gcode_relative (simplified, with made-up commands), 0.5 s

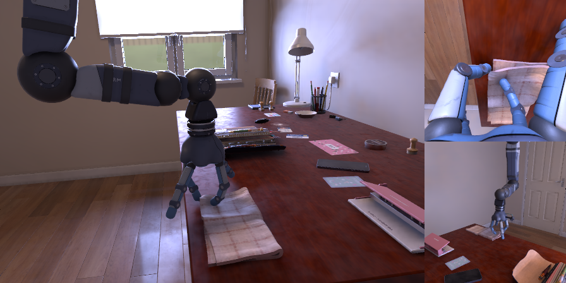R 167 73 778, 0 0 -100, 83 -56 0, 29, tips 0 -21 147, 115 0 129, -1 24 146, -114 0 130. Base. Camera 201 -541 1085, -2 96 -28, 100 1 -4

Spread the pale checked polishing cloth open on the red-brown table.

G91 G1 X5.3 Y-3.8 Z0.4 A0.0 B0.0 C0.0 S5.8
M100 (thumb) 0.0 8.5 -1.7
M100 (middle) 0.2 -8.2 -2.3
M100 (ring) 1.3 0.0 0.7
